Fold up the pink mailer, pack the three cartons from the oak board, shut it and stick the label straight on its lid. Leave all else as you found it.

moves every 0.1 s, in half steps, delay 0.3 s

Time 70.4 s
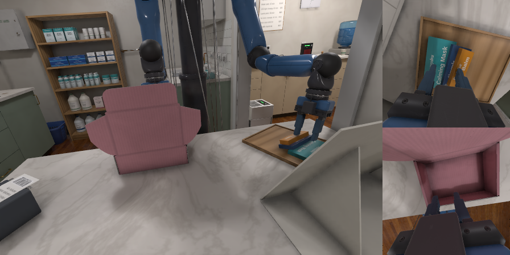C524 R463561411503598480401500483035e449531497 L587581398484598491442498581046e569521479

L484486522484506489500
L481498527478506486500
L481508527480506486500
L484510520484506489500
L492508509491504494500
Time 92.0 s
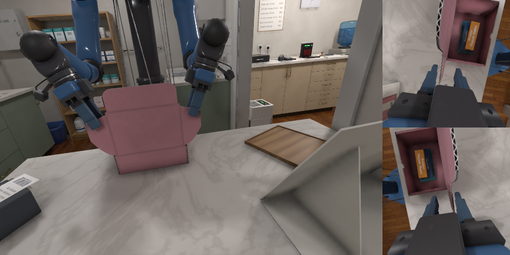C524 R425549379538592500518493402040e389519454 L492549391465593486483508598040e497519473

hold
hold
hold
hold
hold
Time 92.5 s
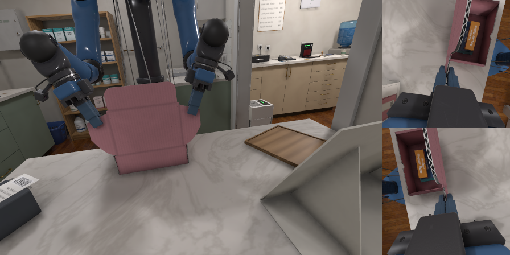C524 R425549379538592500518493402003e389519454 L492549391465593486483508598003e497519474

hold
R499500504500508500500 L499500504498492500500
R499500508498524498500 L499500508496476501500
R499500516497544495500 L495500515493456503500
R500502524497564493500 L490502521493436505500
R503502529497580491500 L486502524493420507500
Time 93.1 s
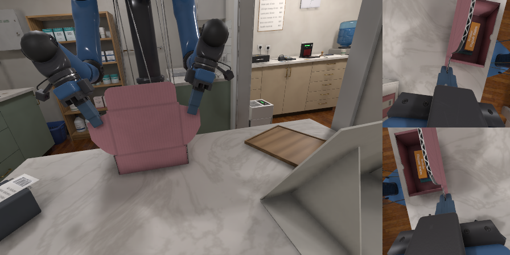C524 R425549380539592498513493401002e389519455 L492549391465593484478508597002e497520474

R509504530498592489500 L482504523492408509500
R513504529498598487500 L478504521492402511500
R518504527498598486500 L477504518490402512500
R520506524495594483500 L475506516486406512500
R519508519493586483500 L476506512484414511500
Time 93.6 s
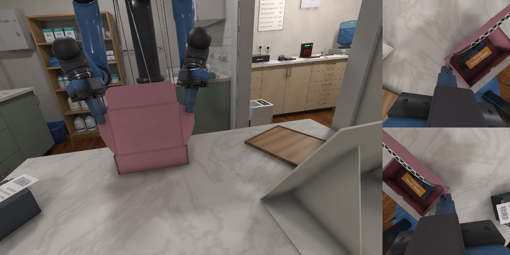C524 R426550386533589468444491418002e388527474 L488550397481589458419509557002e491528493

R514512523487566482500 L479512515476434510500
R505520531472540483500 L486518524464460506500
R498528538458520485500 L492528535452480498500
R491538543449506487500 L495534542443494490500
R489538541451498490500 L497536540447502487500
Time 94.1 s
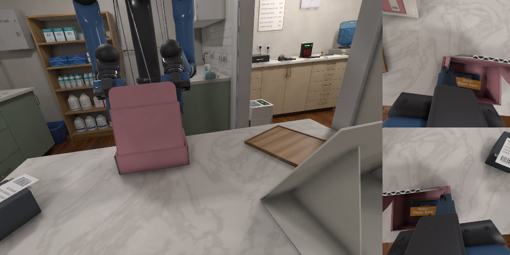C524 R430553393511576435401500484002e384531496 L482553402512576436402499481002e488531516

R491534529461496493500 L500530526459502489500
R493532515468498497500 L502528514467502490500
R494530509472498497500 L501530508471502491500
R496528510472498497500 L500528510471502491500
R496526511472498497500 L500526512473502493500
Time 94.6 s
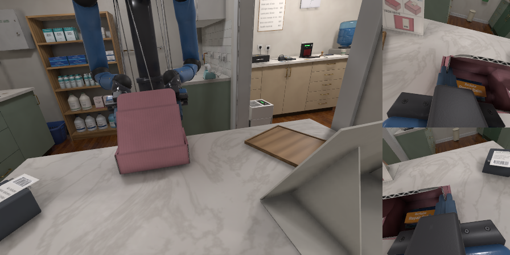C524 R429561402515541410401501484005e368529515 L480561411517540410402499481002e495528539

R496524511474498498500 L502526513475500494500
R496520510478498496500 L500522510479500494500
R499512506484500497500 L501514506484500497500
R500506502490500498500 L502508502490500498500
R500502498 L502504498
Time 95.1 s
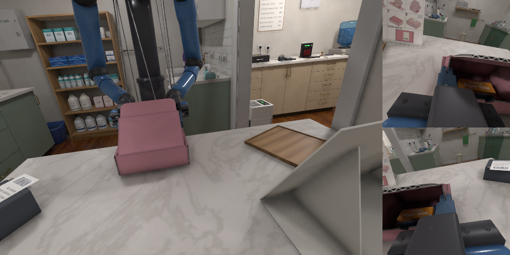C524 R428568404518519403402498481002e366528516 L480568413517517403401502483002e496528540

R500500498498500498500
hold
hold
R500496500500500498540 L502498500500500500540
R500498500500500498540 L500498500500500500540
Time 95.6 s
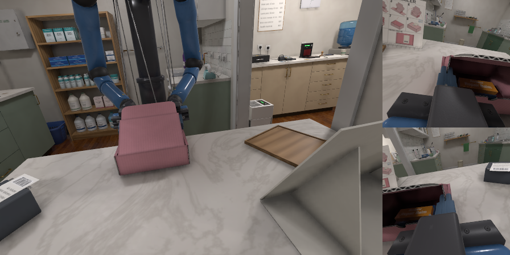C524 R428570405519513403402498481002e367529515 L480570414517511402401502483002e496528539

R500498500500500500540 L500500500500500500540
R500498500498500500540 L500500500500500500540
R500500500498500500540 L500498500500500500540
R500500500500500500540 L500498500500500500540
R500500500500500500530 L500500500500500500540
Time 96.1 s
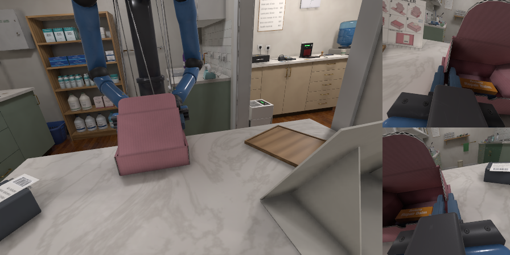C524 R428569405519512403402498481026e367529515 L480570414517511402401502483029e496528539

L500500500500500500540
L500498500500500500528
hold
hold
hold
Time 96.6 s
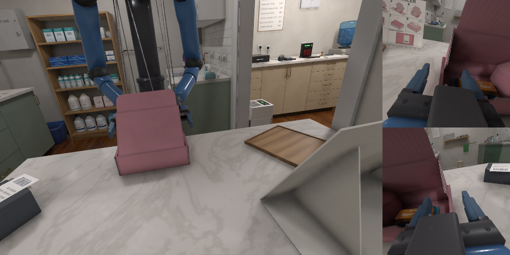C524 R428569405519512402402498481070e367529515 L480570414517511402401502483088e496528539

R492498511506500499500 L502500511504500501500
R474494534523500498500 L506496536512502500500
R464492547533500499500 L510492550518504501500
R468494531531498499500 L512494539520504501500
R476496508529498497500 L515496517520504499500
R479498494529500497500 L518498503520504499500
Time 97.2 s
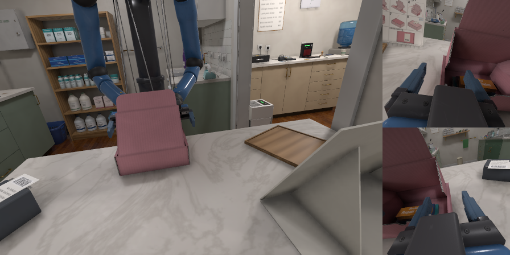C524 R425569408519520404402501481070e363527519 L481570417516516403401503484088e498527543

R479500492529500499500 L518500501520504501500
R480500497529498499500 L518500503520504501500
R480498501529498497500 L517498505518502501500
R480496501529498497500 L517498507518504501500
R484494499530498491500 L517498507522508500500
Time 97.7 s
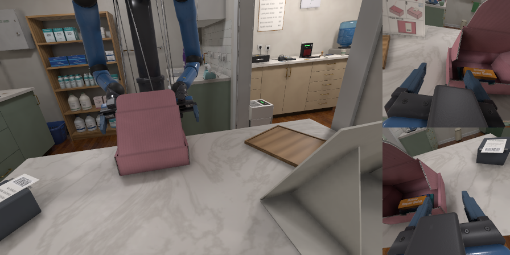C524 R417568411520548415402509482070e365525528 L485569423512537408401504489088e495524552

R488492500533498483500 L518498503525512498500
R490490496536498482500 L516500499525514496500
R492490497536500482500 L517500497525514496500
R492488497538500480500 L517500497525516498500
R496480497548502466500 L514502492527530495500
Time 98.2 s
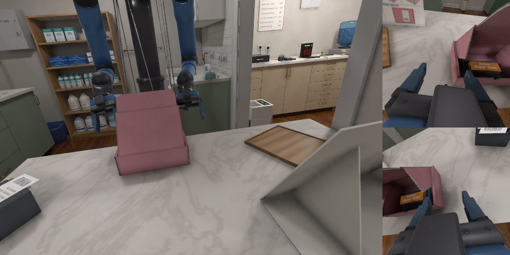C524 R412566411528569433404523484070e374527526 L491568424506555416400506497088e488525552

R503468496562506448500 L511502484530546489500
R509458495570508437500 L508502475529558485500
R512450492573508429500 L505504468525566484500
R516446491573510427500 L499506467523568486500
R520444491573510427500 L495506469523568486500
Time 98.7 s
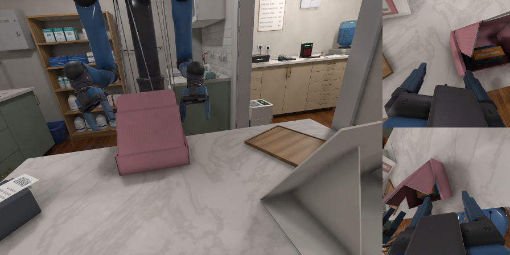C524 R412561411549579463416554501070e381531511 L494568422490573432403509524088e483528540

R525440494573510427500 L487506469523570484500
R532436493573510427500 L479504468521570483500
R523452494554506446500 L471502469521566485500
R509480497522502477500 L461502469520560487500
L468502476514542490500
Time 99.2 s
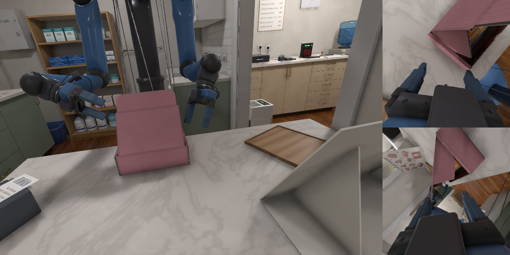C524 R417546409592539500467576556070e379530486 L493570413468588465440510580088e490531510

R500500500500500500500 L486500489505518497500
L498498500
hold
hold
hold
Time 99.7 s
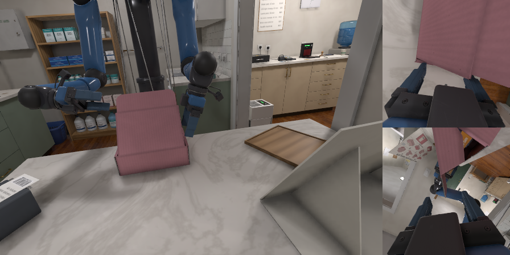C524 R420540407599516505486565574070e378530483 L486571406467594493483501598088e493526489

hold
L500502498
R500500500
hold
hold
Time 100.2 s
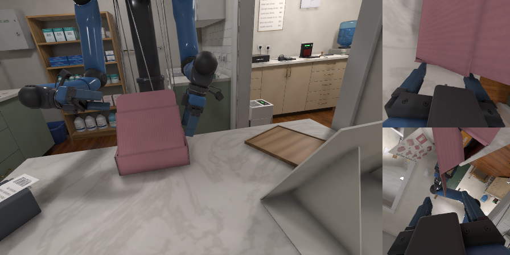C524 R420540408599516505486566574070e378530483 L486570407467594493482501598088e493526489

R524500502500500500485 L502510498
R544500503 L503522494
R550500504 L505526495
R550500504500502500500 L505524495
R546500504 L503520494500502500500
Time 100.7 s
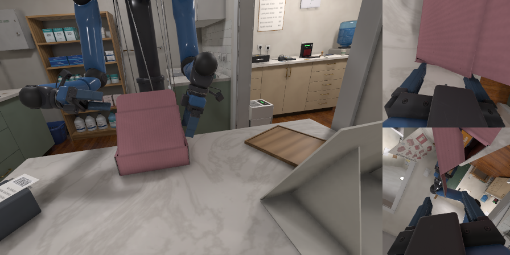C524 R422540408599516505486566574070e379530484 L486572406467594493482501598088e493526489

R538498502 L503516496
R522498500 L503518496
hold
hold
hold
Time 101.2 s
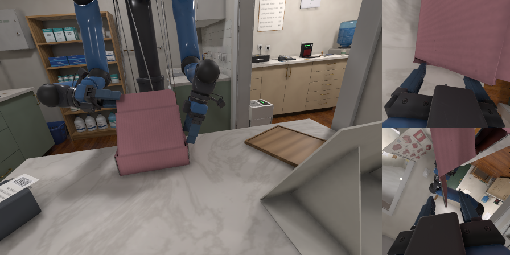C524 R435539409599516504487566574055e381530486 L487576405466594494483501599088e493526487

hold
R503502494
R504502490
hold
hold
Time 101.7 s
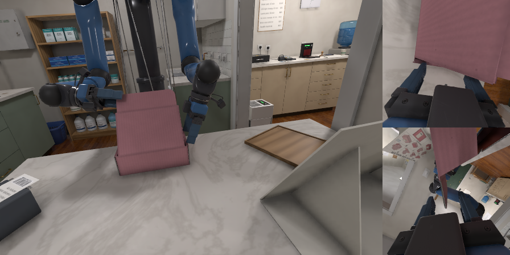C524 R436539409599516504487566574055e381530486 L487576405465593494483500599088e493526487

hold
R501502496500500500460
R501502496500500500460
R503502494502500500460
hold
R503502496500500500500
R501502496500500500460
R501500494500500500470
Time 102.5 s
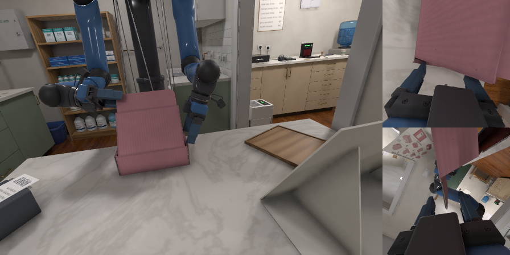C524 R436540409599515504487565574051e381530486 L487576405465593494483500599088e493526487

hold
R503502496
hold
hold
hold
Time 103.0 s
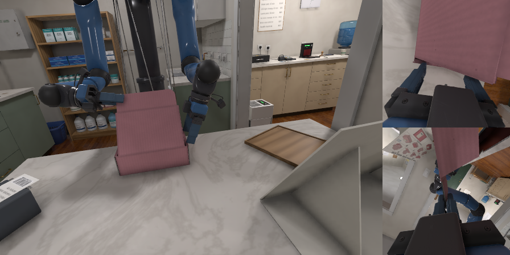C524 R436539409599515504487566574003e381530486 L487576405465593494483500599088e493526487

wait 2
R502504498492500499500
R501514506466500494500
R500524514441500490500
R499534516421500487500
R500538512411500485500
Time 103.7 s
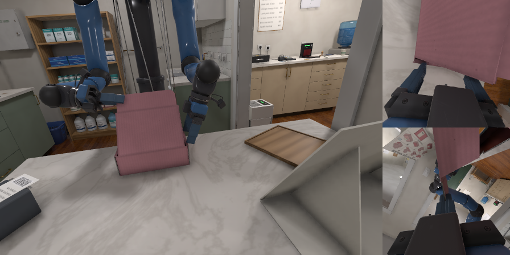C524 R436540409599514503488571570002e381530486 L487576405465593494483500599088e493526487

R501540506410500483500
R502540498410500483500
R503538492409500485500
R504534487409500485500
R505530481413500485500
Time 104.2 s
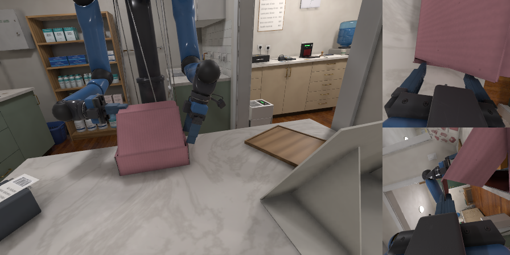C524 R435549414600499497501600499002e381531493 L487576405465593494483500599088e493526487

R506524479423502487500
R505516481439502490500
R504508487466500494500
hold
R503500496
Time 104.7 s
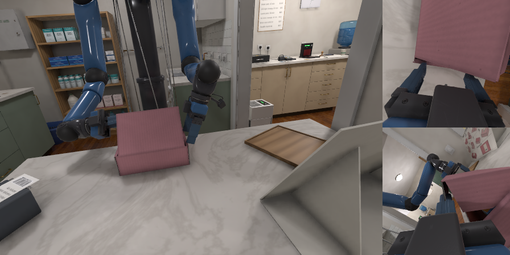C524 R435557411599485503513569429002e381529480 L487576405465593494483500599088e493526487

hold
hold
R502496498508502499500
R501488508539502507500
R498480514569500512500
R498474514583500512500
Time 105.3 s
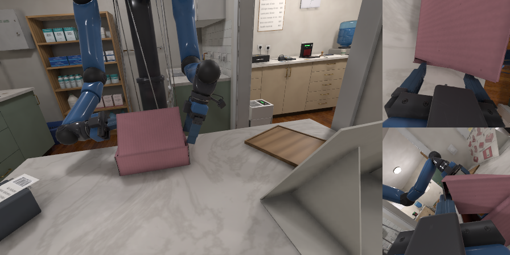C524 R435558410599484505514564424002e381528476 L487576405465593494483500599088e494526487

R498474510575500513500
R499486504543500507500
hold
hold
hold
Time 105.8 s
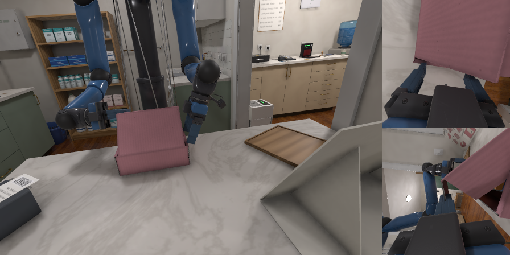C524 R435552414600496497504597478002e381531491 L487576405465593494483501599088e493526487

hold
hold
R502500498
R502502500
R502502500
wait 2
R502500498500500500540
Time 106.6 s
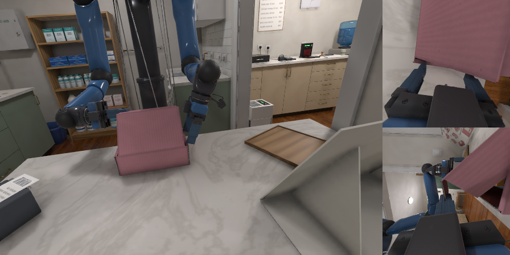C524 R435552414600495497504597478002e381531491 L487576405465593494483500599088e494526487

R502500498500500500540
R500500498500500498540
R501502496500500498540
R503502496500500500540
R503500496500500502540
R501502496500500500526
R501502496
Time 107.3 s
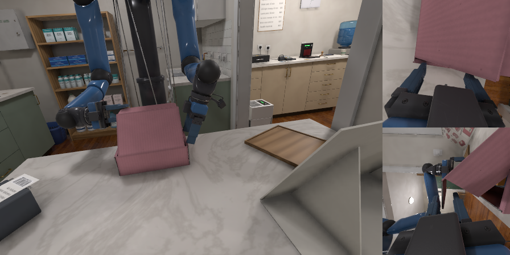C524 R435552414600495497505597478039e381531491 L487576405465593494484501599088e494526487

hold
hold
R493500495502500502500
R459496489507498507500
R438488483500492514500
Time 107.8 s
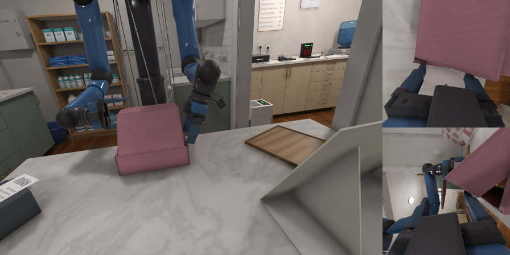C524 R435552414600495497505597478080e381531491 L487576405465593494484501599088e493526487

R448480483466480531500
R467478480434470543500
R485478479421466545500
R497478481419466545500
R501480482417468545500
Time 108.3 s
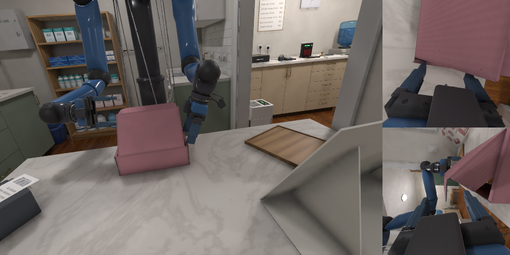C524 R424549412600508504494595469080e379530487 L487576405465593494483501599088e494526487

R503480480418466543500
R510480479418466543500
R518480481418466543500
R533480485420466543500
R552480491425470538500
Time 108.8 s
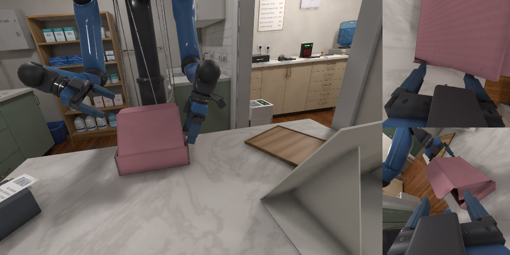C524 R422542407580560506486529405080e381529480 L487576405465593494484501599088e494526487

R583488500442478529500
R602496507464486518500
R596500510485494508500
R573504510
R538504504
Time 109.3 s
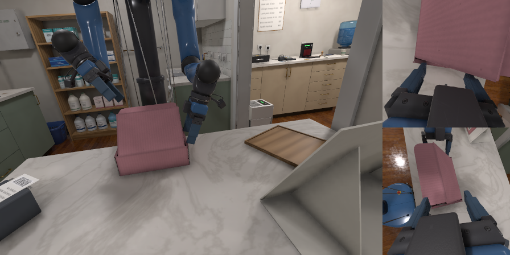C524 R434537405558579478512465407080e385530485 L487576405465593494483501599088e494526487

hold
R501502496
hold
hold
hold
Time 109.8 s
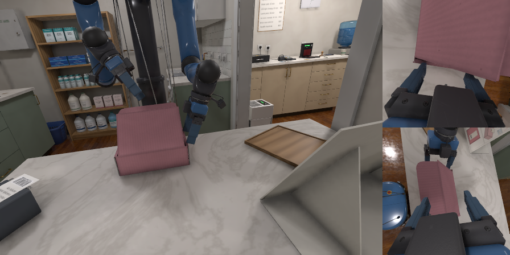C524 R450537408556579474516459410080e388530486 L487576405465593494483501599088e493526487

R503504494
hold
R501502496
hold
hold
R502524502504500501500
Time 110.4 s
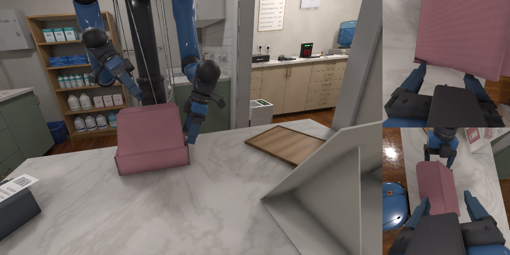C524 R450538407556579474516459410080e388530486 L487576405465593494483501599088e493526487

R501546506510500504500
R501556506515500505500
R499560504522500504500
R501560496526500504500
R502556490524500504500
R502552486520500503500
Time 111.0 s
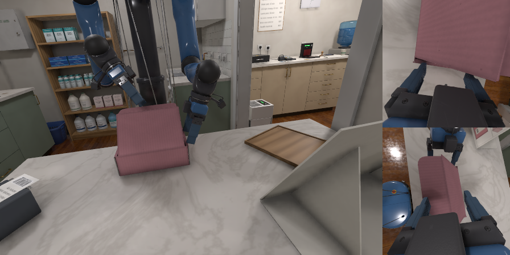C524 R450546409554581480517466408079e387530487 L487576405465593494483501599088e494526487

R505548483517500505500
R506540479511500504500
R504530476506500501500
R504520476504500501500
R503514482
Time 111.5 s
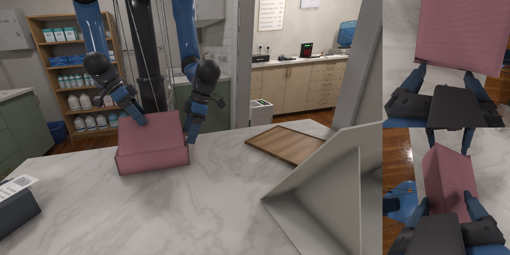C524 R450560407552586498517487402080e390529480 L487576405465593494483501599088e494526487

R503516492496500501500
R500522500492500501500
R501522504488500498500
R501518506486500498500
R501514508484500497500
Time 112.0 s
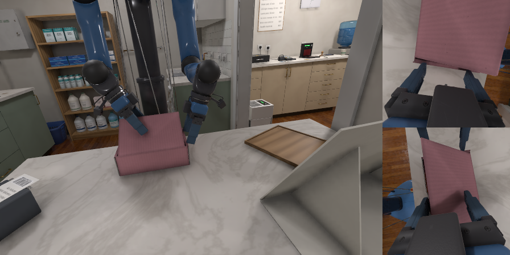C524 R451566404551586501518490402080e391528477 L487576405465593494483501599088e494526487

R499508508484500497500
hold
hold
hold
R511502516500500500490
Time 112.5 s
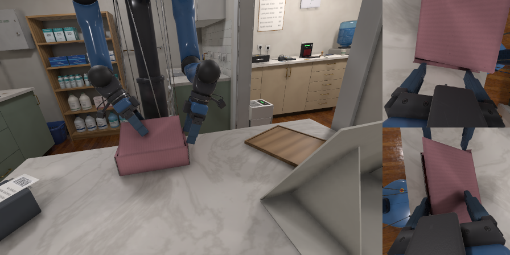C524 R450569406553584489517477404080e388530485 L487576405465593494483501599088e494526487

R516504535500500500490
R513518533500500500460
R506530515502500500460
R503534509502498500465
R501534504
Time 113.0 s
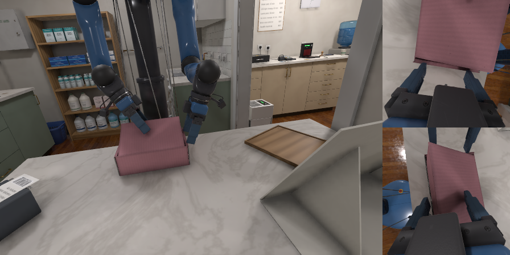C524 R452569410553584488517475405080e387530488 L487576405465594494483500599088e494526487

R502538502
R503542496502502502500
R503544496
R501538496 L502514500
R494516497496500501500 L508492503495500495500
